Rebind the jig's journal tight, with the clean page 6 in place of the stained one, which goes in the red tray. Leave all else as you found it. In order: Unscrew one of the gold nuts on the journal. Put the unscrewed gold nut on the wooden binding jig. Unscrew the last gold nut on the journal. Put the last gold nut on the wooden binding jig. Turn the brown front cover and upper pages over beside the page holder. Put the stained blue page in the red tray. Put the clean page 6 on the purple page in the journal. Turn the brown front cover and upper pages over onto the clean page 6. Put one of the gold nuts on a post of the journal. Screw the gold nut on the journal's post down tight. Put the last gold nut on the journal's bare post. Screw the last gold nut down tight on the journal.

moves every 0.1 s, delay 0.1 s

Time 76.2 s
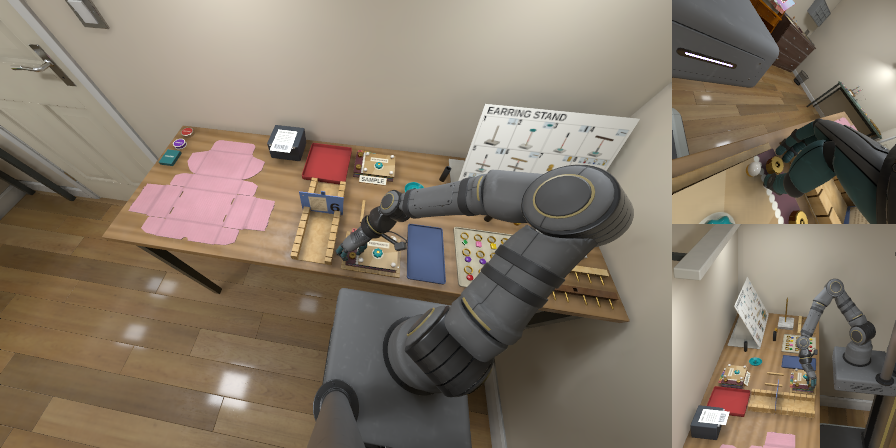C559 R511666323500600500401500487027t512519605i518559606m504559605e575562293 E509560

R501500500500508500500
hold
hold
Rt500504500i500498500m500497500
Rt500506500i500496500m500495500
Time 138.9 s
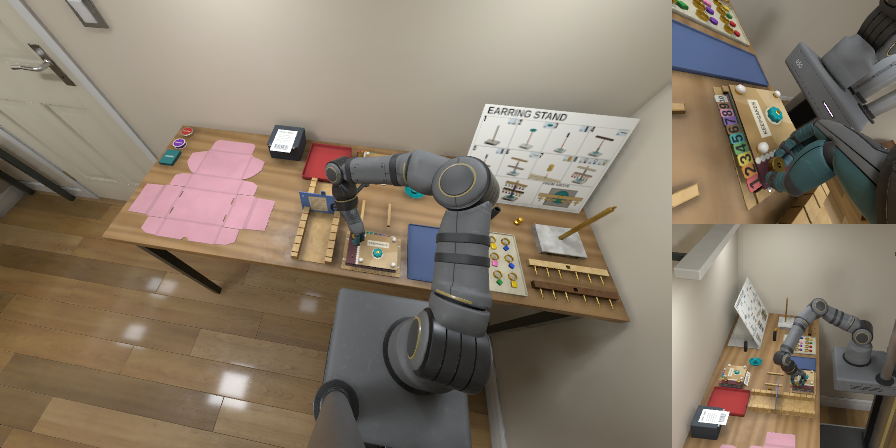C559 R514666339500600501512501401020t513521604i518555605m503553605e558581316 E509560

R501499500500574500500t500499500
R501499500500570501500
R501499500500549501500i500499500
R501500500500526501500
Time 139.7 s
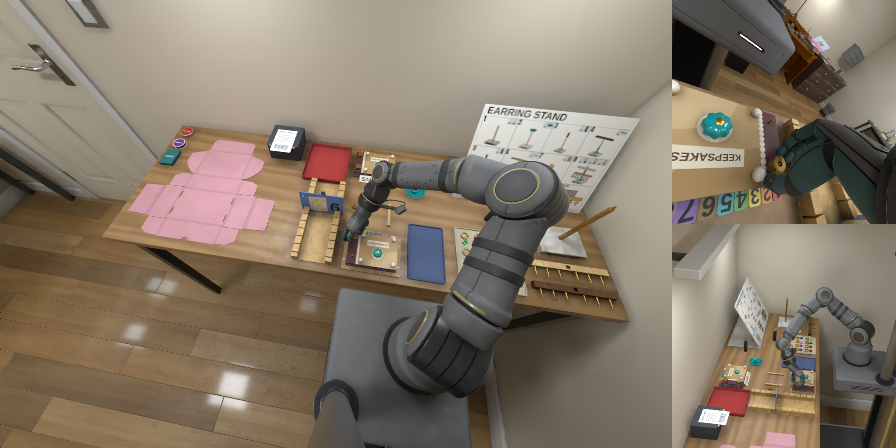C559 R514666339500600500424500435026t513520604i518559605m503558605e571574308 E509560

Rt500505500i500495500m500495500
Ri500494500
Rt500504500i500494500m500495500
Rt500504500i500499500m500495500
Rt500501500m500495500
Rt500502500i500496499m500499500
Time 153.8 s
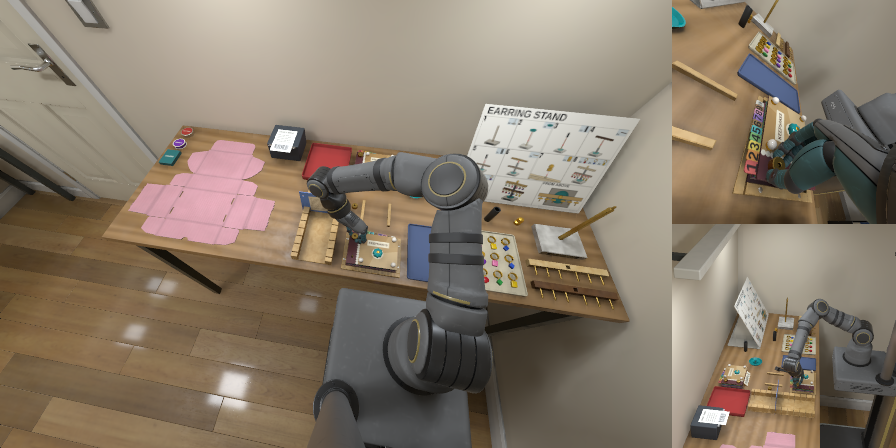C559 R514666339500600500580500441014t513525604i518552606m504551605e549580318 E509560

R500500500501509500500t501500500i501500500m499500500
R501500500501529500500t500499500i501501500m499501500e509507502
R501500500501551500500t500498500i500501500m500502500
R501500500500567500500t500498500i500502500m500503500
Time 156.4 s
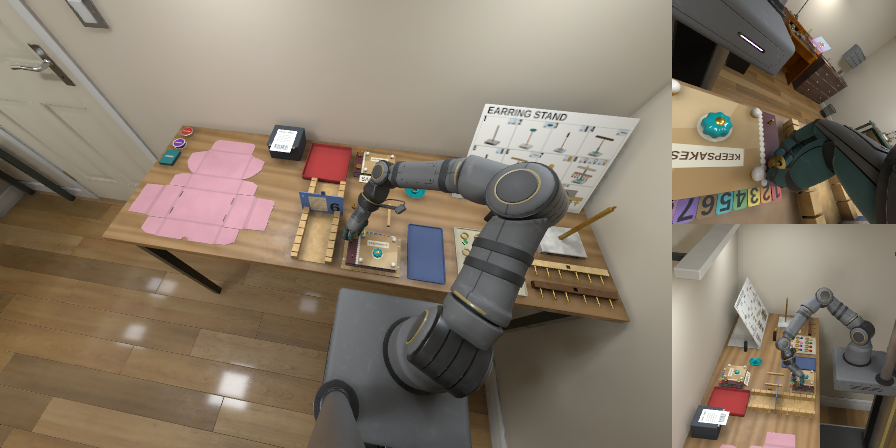C559 R514666339500600500424500435014t513527605i518554605m504553605e571575308 E509560

R500499499500451500500
R500499500500432500500m500496498
R500499500500426500500t501512496i500492498
R501499500500424500500t501514495i500491497m500496498
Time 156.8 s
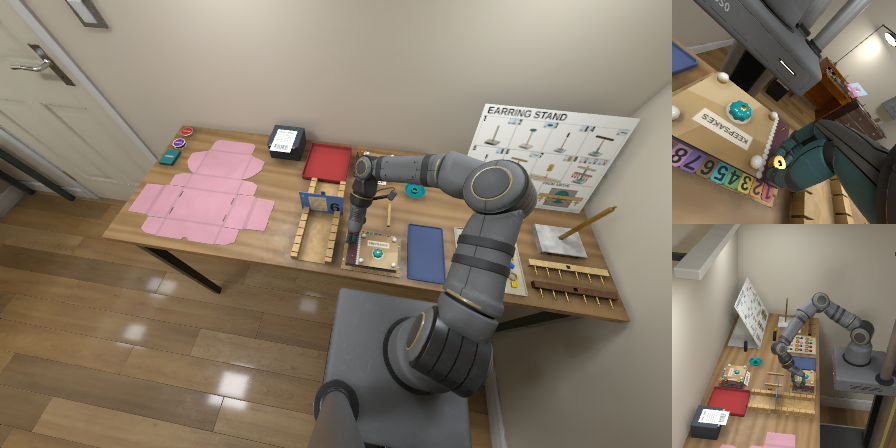C559 R514666339500600501480500402014t513527605i518554605m504552605e562580315 E509560

R501499500500424499500t501515495i500490497m500495498
R501499500500423499500
R500499500500428499500e476496502
R500499499500448499500
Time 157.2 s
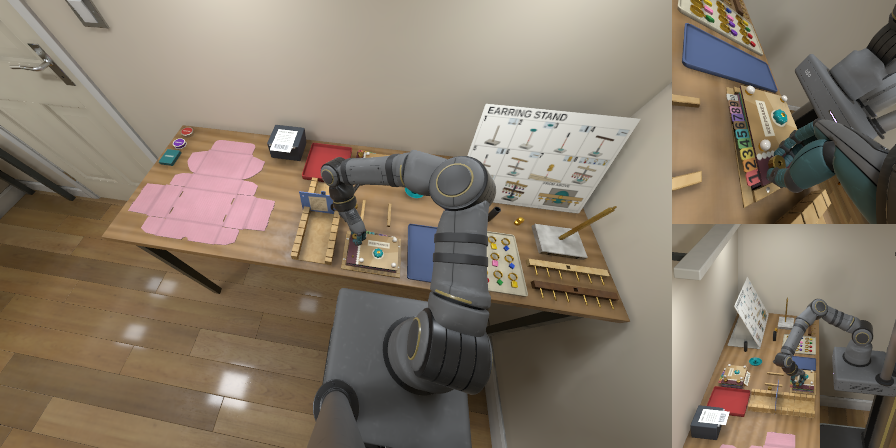C559 R514666339500600500564500423013t513527604i518554605m503552605e551581318 E509560

hold
R501499500500492500500
hold
hold
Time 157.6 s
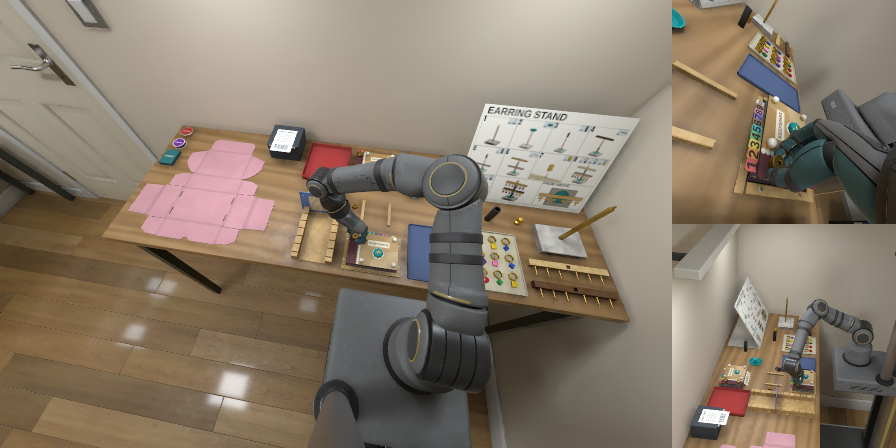C559 R514666339500600500580500441013t513527604i519554605m503552605e549580318 E509560

R501499500500503500500t500511497i499493498m500497499
R501499500500509500500t500504499i500498500m500499500
R501499500500529500500t500499500i500501500m500501500
R501499500500551500500t500499500i500501500m500501500
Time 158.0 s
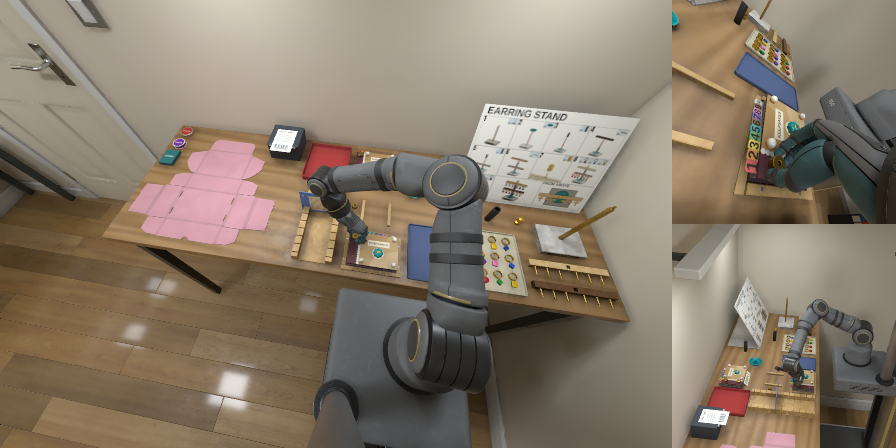C559 R514666339500600500573500432015t513526605i519555606m503552605e550581318 E509560

R501500499500567500500t500498500i500502500m500502500
R501500500500573500500t501498500i500502500m500503500
R501500500500574501500t501495500i500505500m500505500
R501499500500574501500t501495500i499503500m500505500
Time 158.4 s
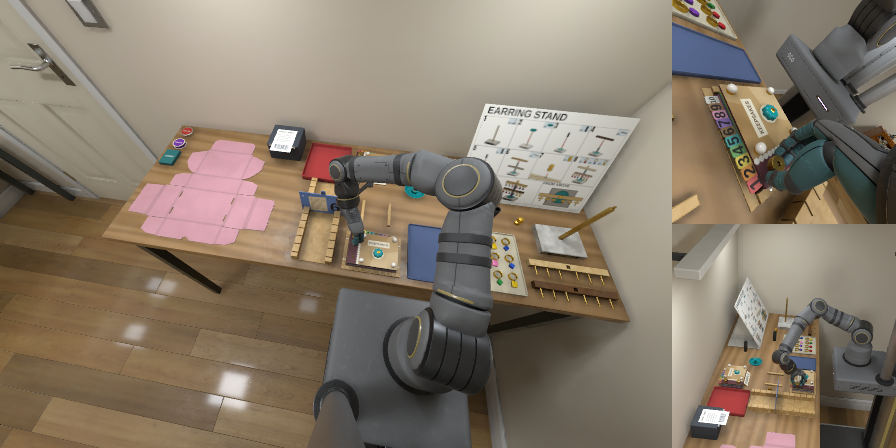C559 R514666339501600500512500401020t513523605i519557606m503555605e556582317 E509560

R501499500500574501500t500497500
R501499500500570501500
R501499500500550501500
hold
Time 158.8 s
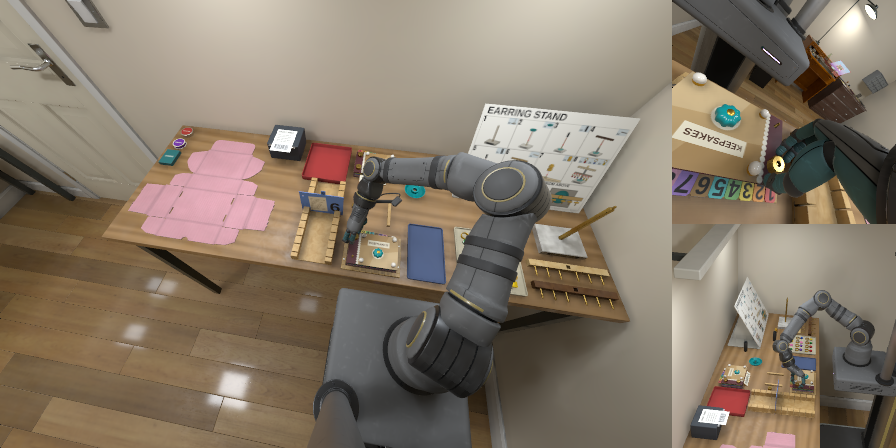C559 R514666339500600500434500425027t513519605i518559606m503559605e568577311 E509560

R500500500500508500500
hold
R501500500
Rt500505500i500496500m500497500
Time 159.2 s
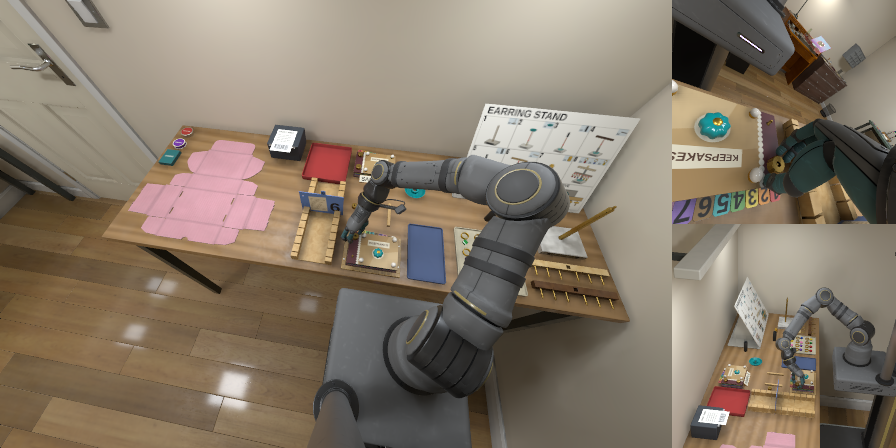C559 R514666339501600500424501435027t513519605i518559606m503559605e572575308 E509560

Rt500507500i500494500m500495500
Ri500494500
Rt499506500i500494500m500495500
Rt499500500i500498500m500495500
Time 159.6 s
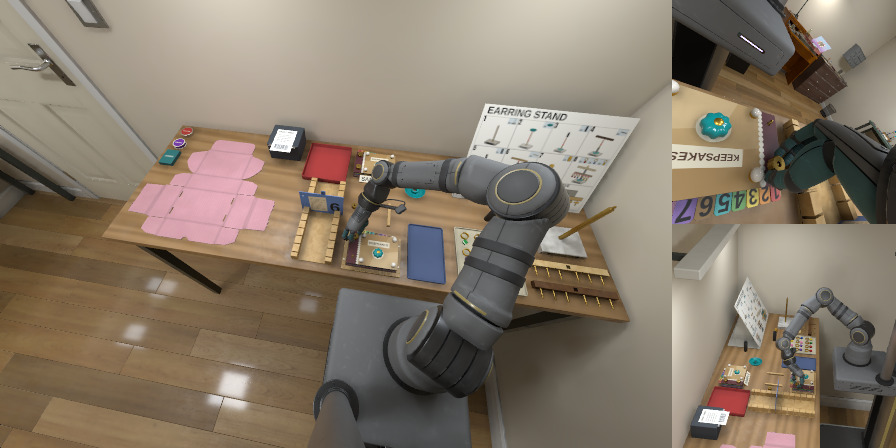C559 R514666339501600500424501435017t513524605i518554606m503554605e572575307 E509560

Rm500495500
Rt500500499i500499499m500495500
Rt500507499i500495499m501499500
Rt501513497i500492498m501499499
Rt501515496i499490497m501498498
R500500500500496500500m500497498
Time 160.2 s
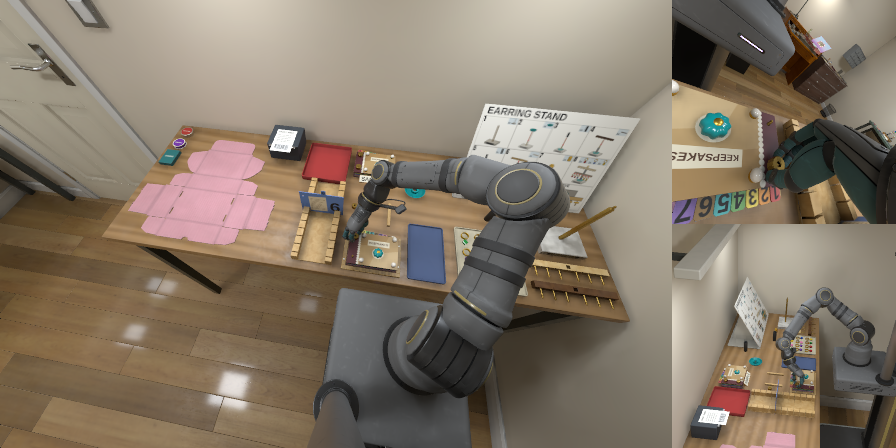C559 R514666339500600500424501435014t513525605i518553606m504551605e572575307 E509560

R500500500500475500500t501513496m500496498
R500500500500451500500
R500500500500432500500
R500499500500425500500t501515496i500489497
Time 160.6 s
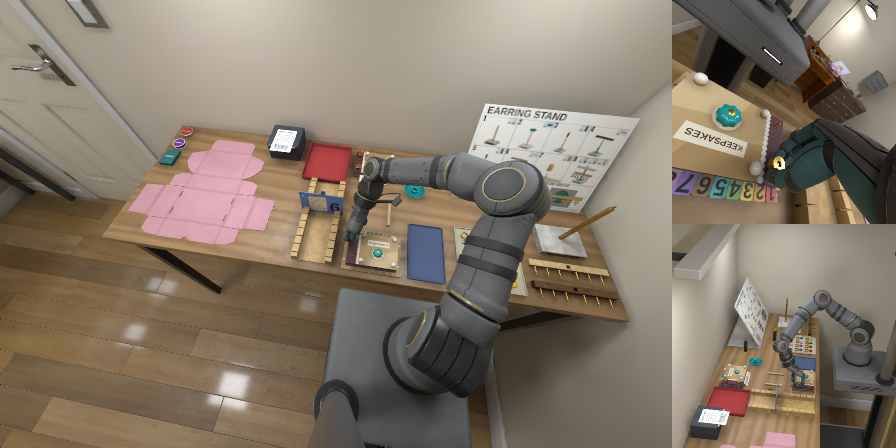C559 R514666339500600501450501414014t513525605i517553606m503551605e568577311 E509560

R500499500500424500500t501516495i500488496
R500499500500424499500t501517494m500496498
R500500500500424499500e469501507
R500499500500427499500
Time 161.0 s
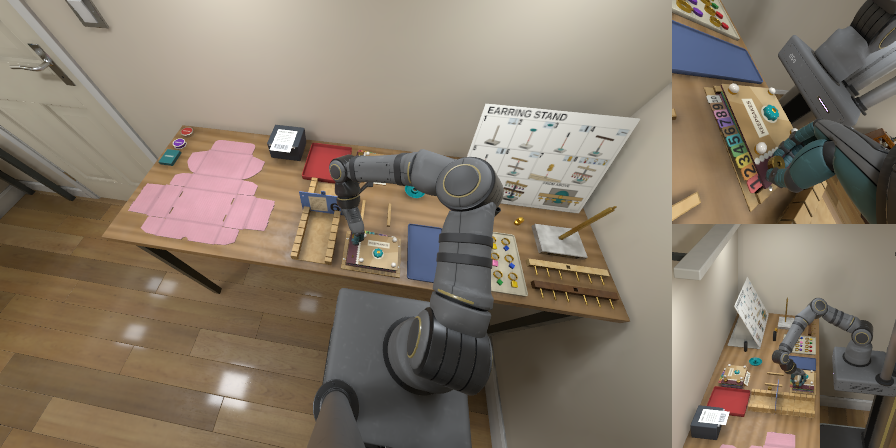C559 R514666339500600500546500411013t513526605i518553606m503551605e553582318 E509560

R500499500500448499500
hold
R501499500500492500500
hold
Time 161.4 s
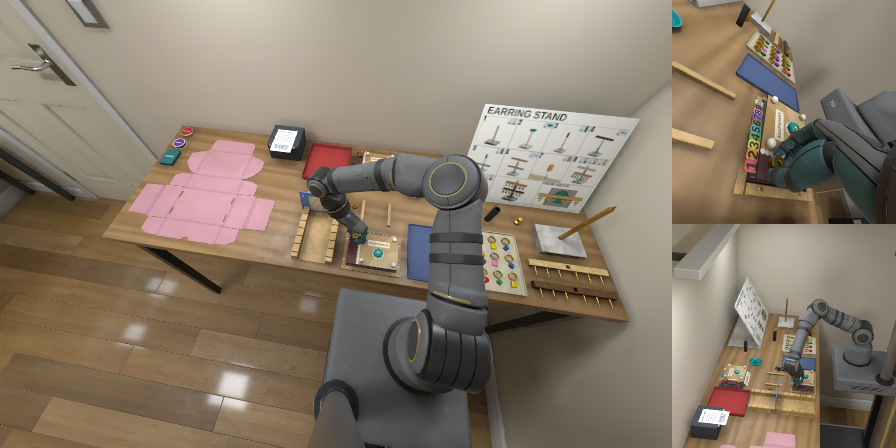C559 R514666339501600500580500440013t513526605i518553606m503551605e549580318 E509560

hold
R501500500500503500500t500512497i499490497m500497499
R501500500500509500500t500504499i500497499m500499500
R501500500500529500500t500499500i500501500m500501500
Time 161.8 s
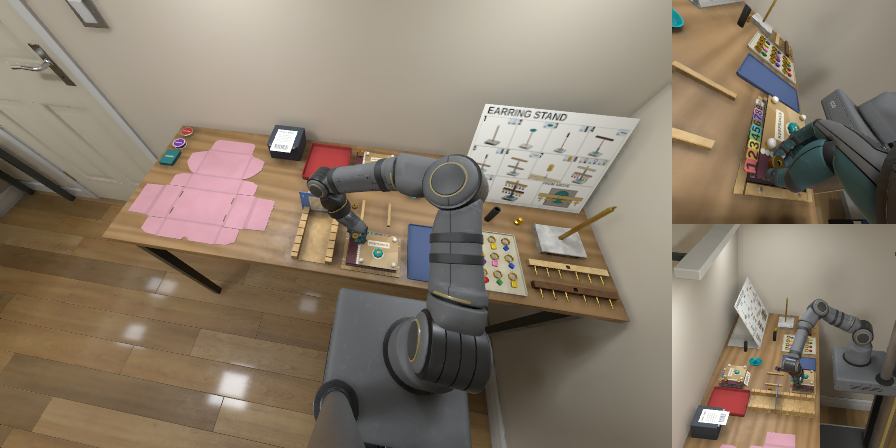C559 R514666339500600500578500438014t513525605i518553606m503551605e550581318 E509560

R501500500500550500500t500499500i500502500m500501500
R501500500500567500500t500499500i500502500m500502500
R501500500500573501500t501498500i500502500m500503500
R501499500500574501500t501495500i500505500m500506500e539498489
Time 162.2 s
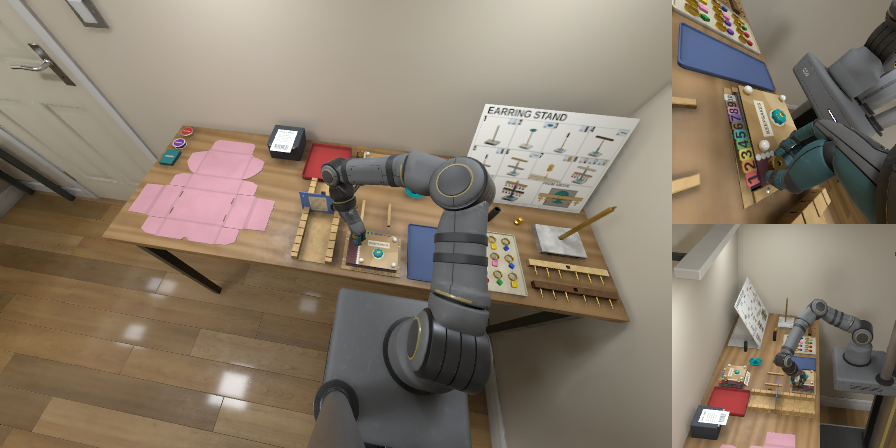C559 R514666339501600500534500406018t513523605i519555606m503553605e553582318 E509560

R501499500500574501500t500495499m500506500
R501499500500574500500t500497499i499503499
R500499500500570500500
R501499500500550501500t499500500
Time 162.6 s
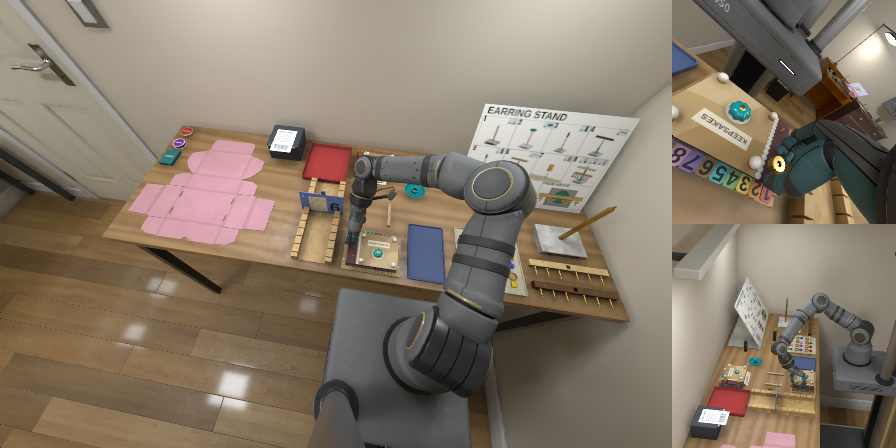C559 R514666339501600500450501414027t513519604i518560605m503559605e566580313 E509560

R501499500500527501500
hold
Ri500499500
hold
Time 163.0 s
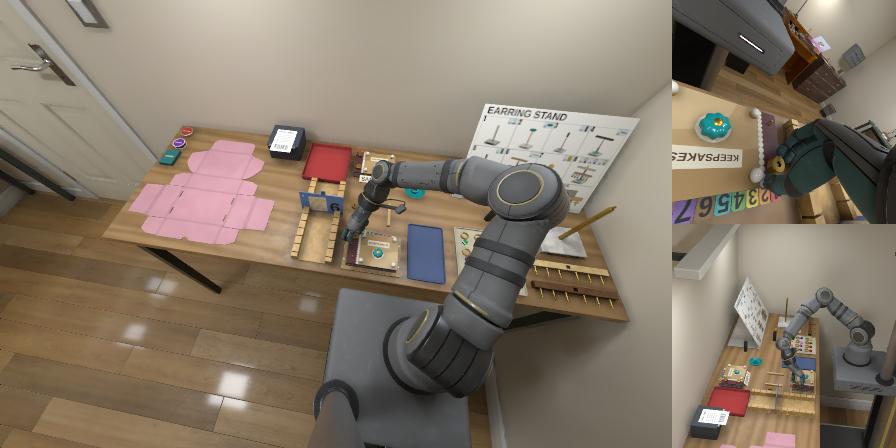C559 R514666339500600500424500436027t512519604i518560605m503559605e572575307 E509560

Rt500502500i500498500m501497500
Rt500505500i500496500m501495500
hold
Rt500504500i500496500m500495500
Rt500504500i500496500m500495500
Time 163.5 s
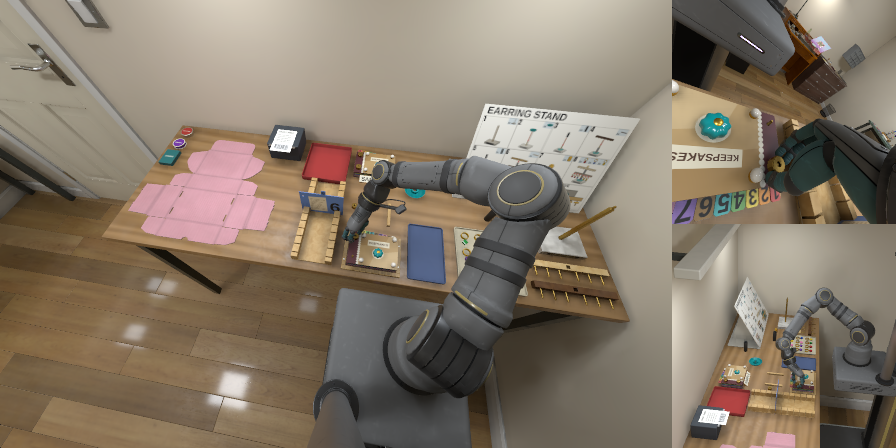C559 R514666339500600500424500435019t513523604i518556605m504555605e572576307 E509560

Rt500499500i500496500m500495500
Ri500500501m500495500
Rt500505499i500498499m500499499
Rt501512497i500495498m500499498
Rt501509498m500499498
R500500500500496500500t501509498m500497499
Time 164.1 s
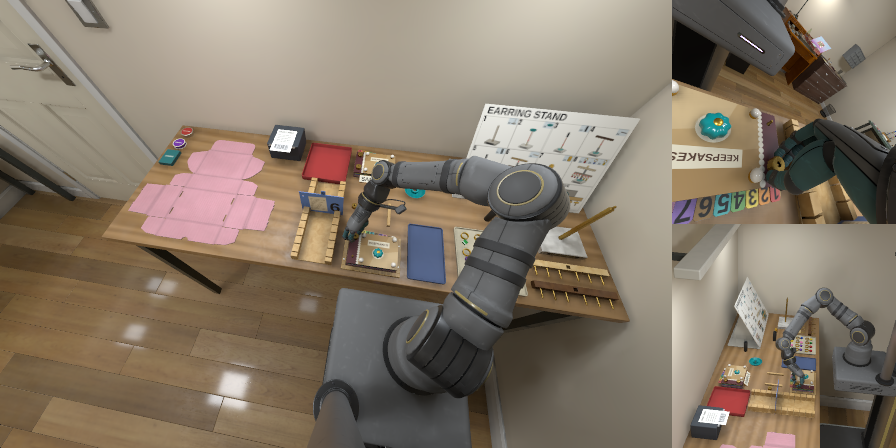C559 R514666339500600500424500435015t513525604i518553605m504552605e572576307 E509560

R500499500500475500500i499494499m500496499
R500499500500451500500t501509498
R500500500500432500500t500510497i499494498
R500500500500426500500t500511497i500492498m500495499
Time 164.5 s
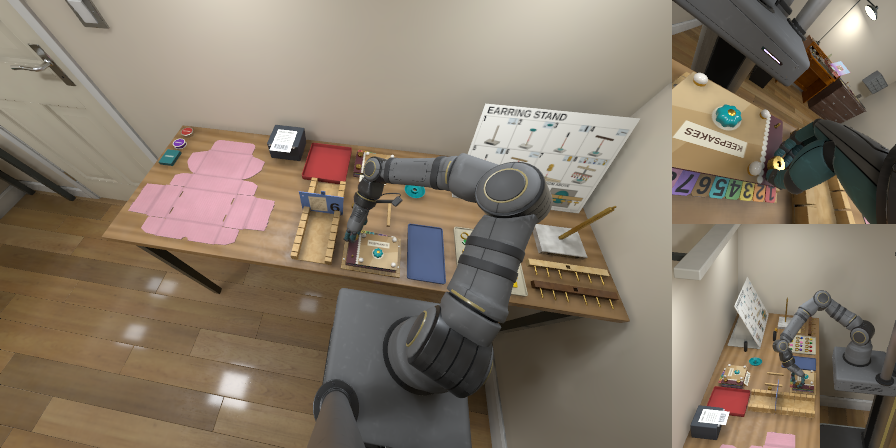C559 R514666339500600500450500414014t513525604i517553605m503551605e569578311 E509560

R500500500500424499500t500513496i500491497m500495498
R500499500500424499500t500514496
R500500500500423499500i500491497
R501499500500427499500
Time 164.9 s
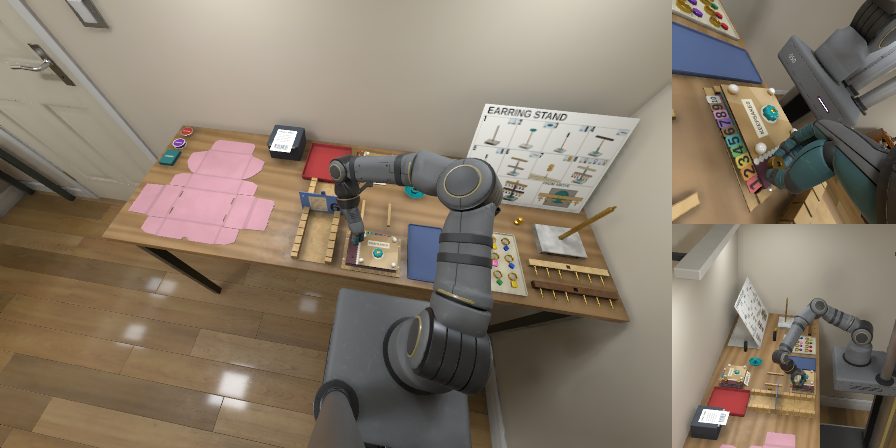C559 R514666339500600500545500411013t514525604i518553605m503550605e554582318 E509560

R501499500500448499500
R501499500500473500500
R501500501500492500500
hold
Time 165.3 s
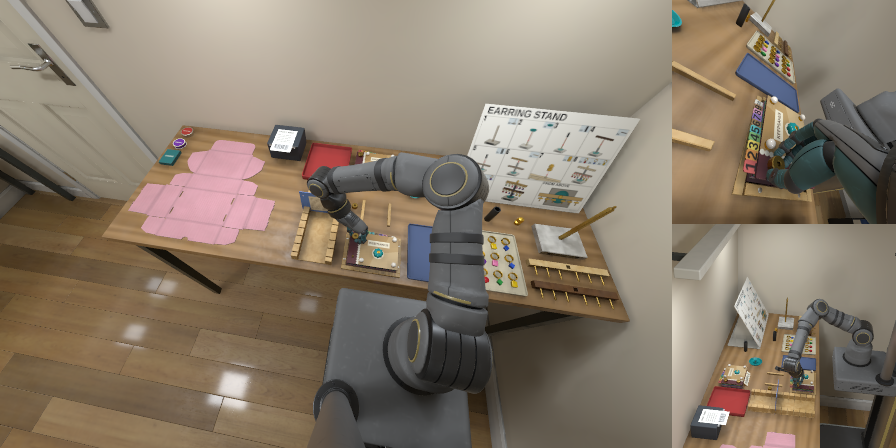C559 R514666339500600500580500440013t513526604i518553605m503550605e550580318 E509560

hold
R500499500
hold
R500499500500501500500t500507498i499495498m500498499
R501500500500504500500t500499500i500499500m500499500
R501500500500518500500i500501500m500501500
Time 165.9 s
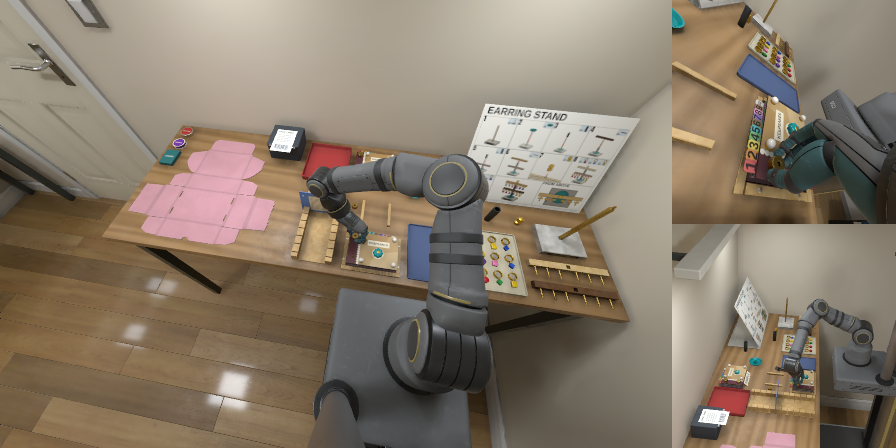C559 R514666339500600500580500440013t513526604i518553605m503551605e549580318 E509560

R501500500500540500500t500498500i500501500m500502500e513509502
R501500500500560500500t500498500i500502500m500503500
R501500500500571501500t500497500i500503500m500503500
R501499500500573501500t500495500i500505500m500506500
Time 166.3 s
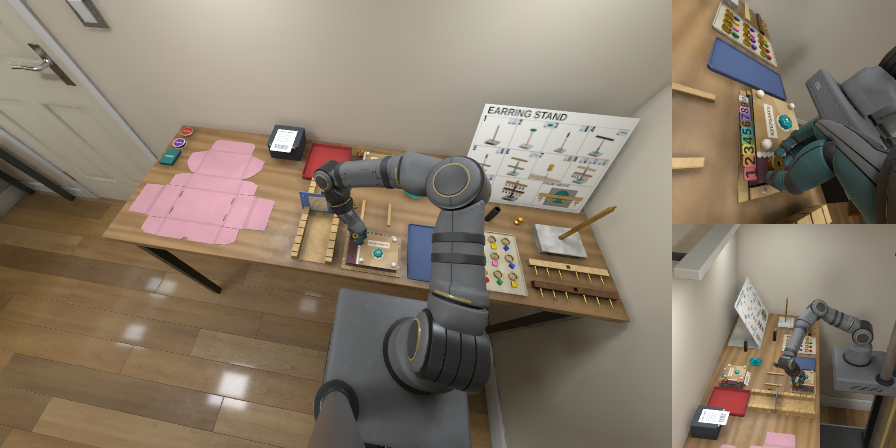C559 R514666339501600500543500410019t513523604i518555605m503553605e555583318 E509560

R501499500500574501500t500497500i500503500
R501499500500574500500
R501499500500574500500i499500500
R501499500500561500500
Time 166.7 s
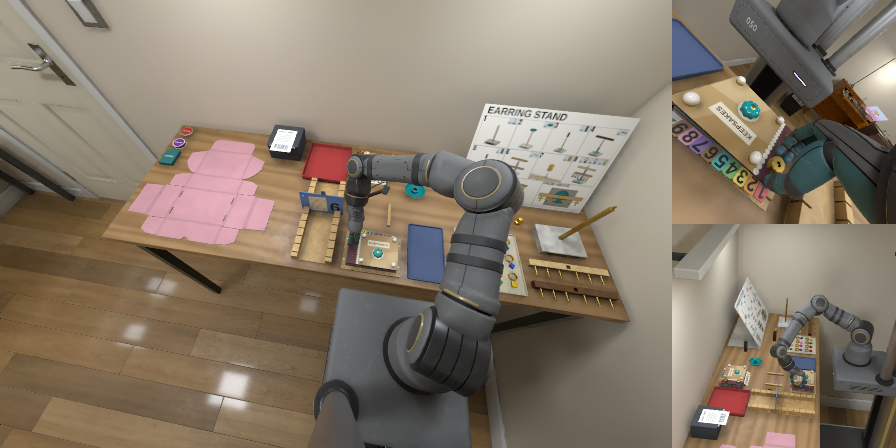C559 R514666339501600500459501409026t512519604i518559605m503558605e568579312 E509560

R501499500500538501500
hold
hold
hold
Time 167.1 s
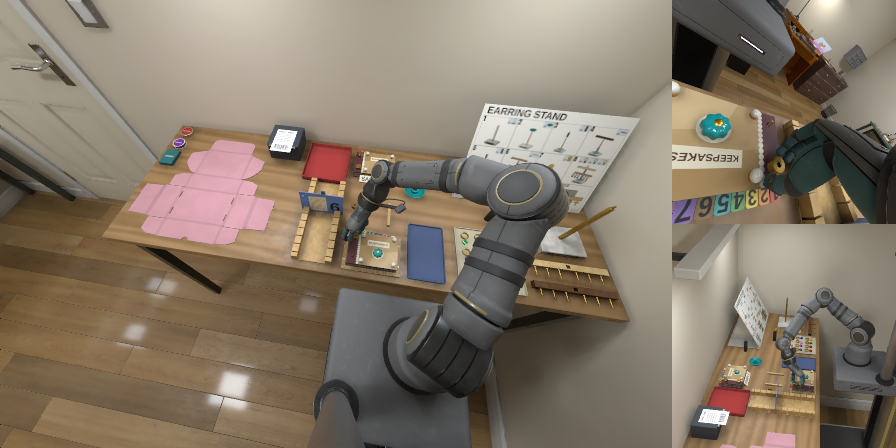C559 R514666339500600500424500435027t512519604i518559605m503559605e572575308 E509560

Rt500503500i500497500m501497500
Rt500505500i500495500m501495500
Rt500505500i500495500
Rt500505500i500495500m500495500
Rt500499500i500495500m500495500
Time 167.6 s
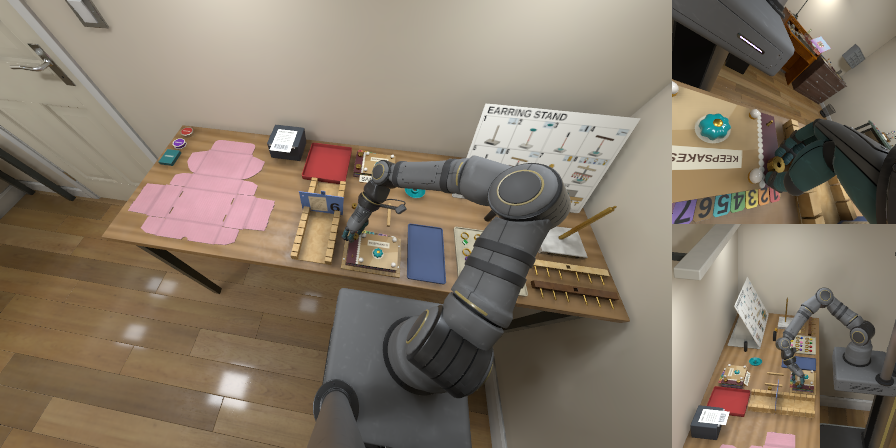C559 R514666339500600500424500435019t513523604i517555605m504555605e572575307 E509560

Ri500499500m500495500
Rm500495500
Rt501507498i500495498m500499499
Rt501513497i500491497m500498498
Rt501510498i500493498
R501500500500496500500t501510498i500493498m500497498
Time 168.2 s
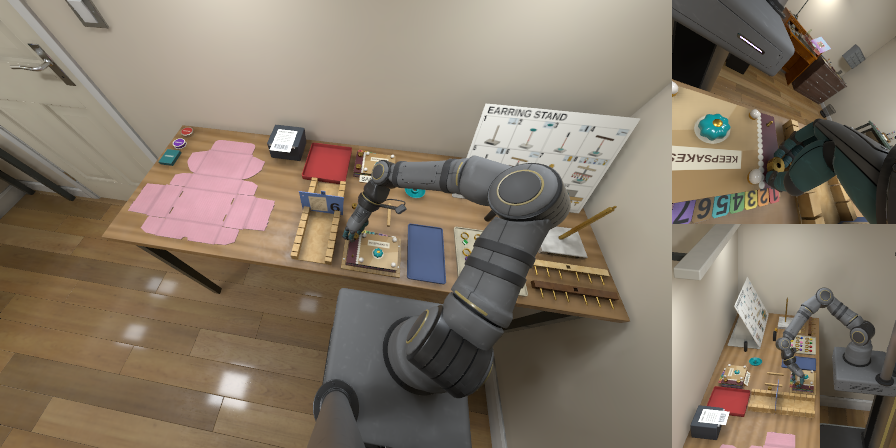C559 R514666339500600500424500435014t512524604i518552605m504551605e572575307 E509560

R500500500500475500500t501510498i499492498
R500500500500451500500
R500500500500432500500t501511497
R500500500500426500500t501512497i499491497m500497499
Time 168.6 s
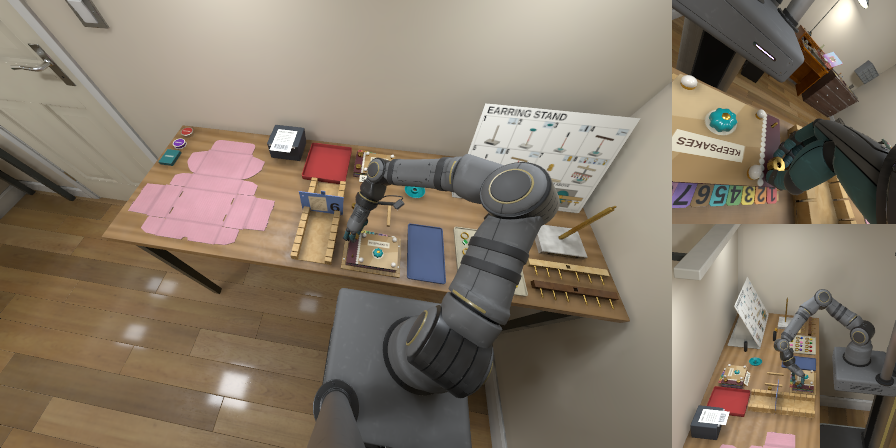C559 R514666339500600500441500419014t513524604i518552605m504550604e569578311 E509560

R500500500500424499500t500513496i500490497
R500500500500424499500t500515496i500489496m500496499
R500500500500423499500
R500499500500427499500
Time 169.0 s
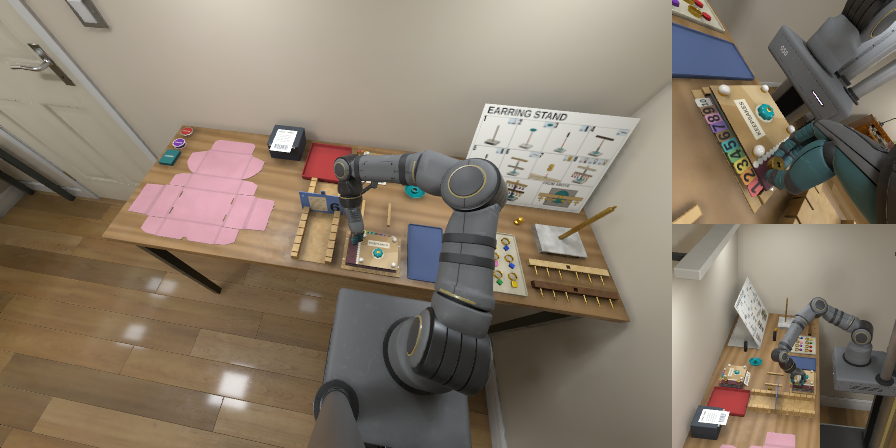C559 R514666339500600500535500406013t513525604i518552605m503550605e554582318 E509560

R500499500500448500500e486495500
R500500500500472500500
R500500500
hold
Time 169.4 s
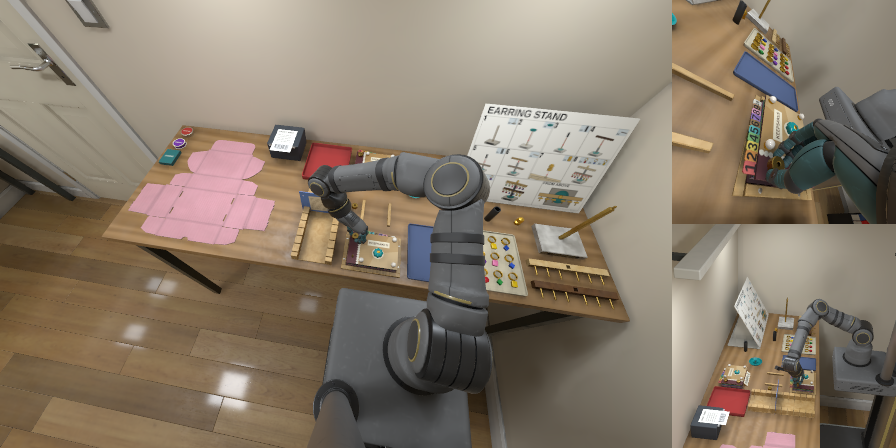C559 R514666339500600500579500439013t513525605i519552605m503550605e550581318 E509560

hold
R500500500500503500500t500507498i499494498m500498499
R500500500500509500500t500499500i500499500m500499500
R500500500500529500500i500501500m500501500
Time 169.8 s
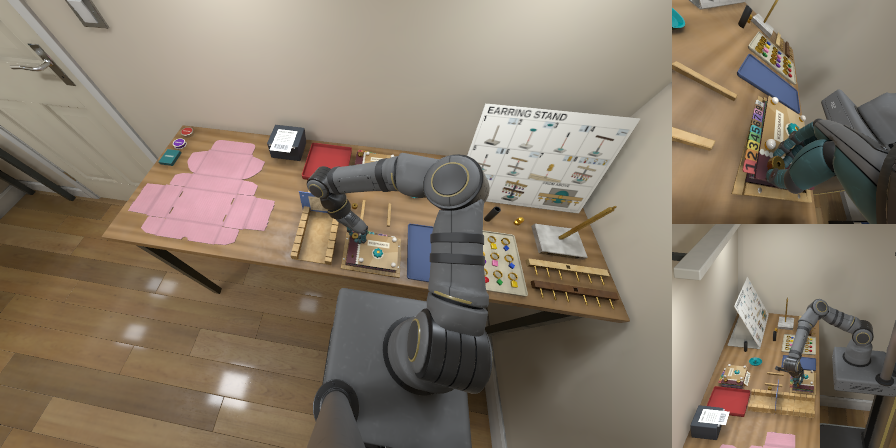C559 R514666339500600500580500440013t513525605i519552606m503550605e550581318 E509560

R501500500500551500500t500498500i500501500m500502500
R501500500500567500500t500498500i500502500m500503500
R501500500500573500500t500497500i500502500m500503500
R501499500500574501500t500495500i500506500m500507500
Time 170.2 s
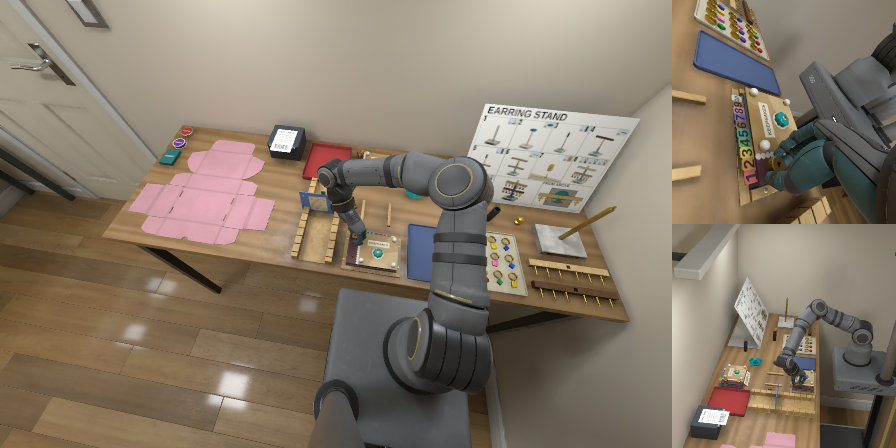C559 R514666339501600500533500406019t513522605i519555606m503553605e556582317 E509560

R501499501500574501500t500497500i499505500
R501499501500574501500i499503500
R501499500500570501500e539483473
R501499500500550500500
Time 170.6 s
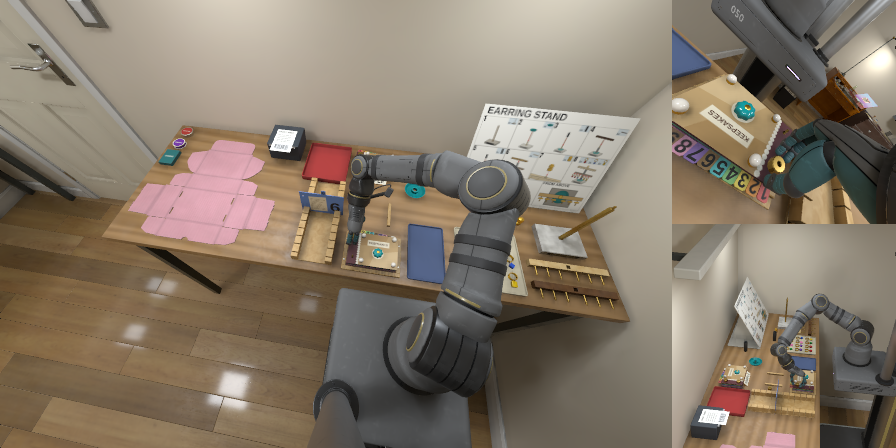C559 R514666339500600501459501409027t513519605i518559606m503559605e566579313 E509560

hold
hold
R501500500500501501500
R501500499
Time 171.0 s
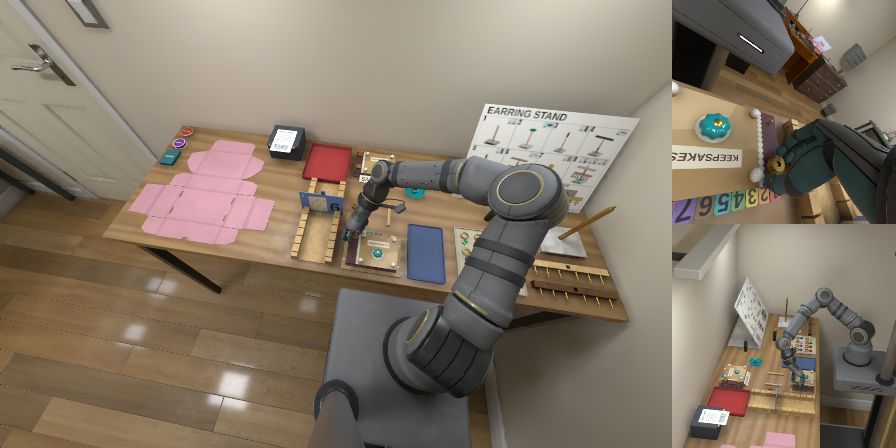C559 R514666339501600500424501435027t513519605i518559606m503559605e573576307 E509560

hold
Rt500504500i500495500m500497500
Rt500506500i500493500m500495500
Rt500506500i500493499
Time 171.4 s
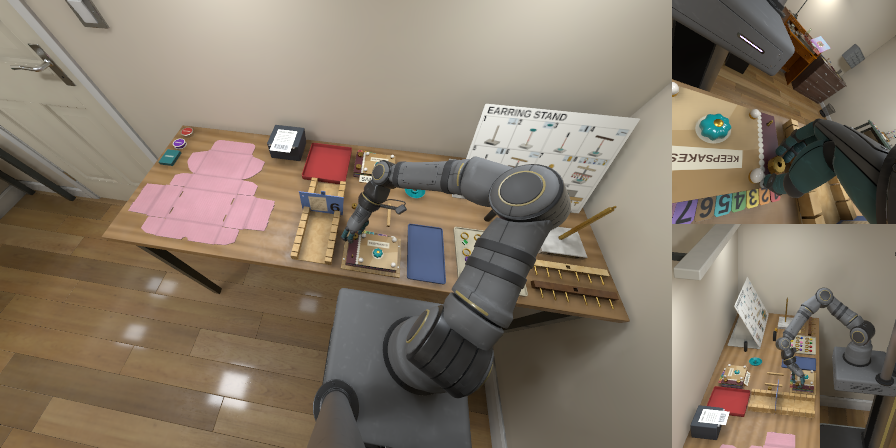C559 R514666339500600500424500435024t513520605i518557606m503558605e573576307 E509560

Rt500505500i500493499m500495500
Rt500501500i500498500m500495500
Rm500495500
Rm500495500
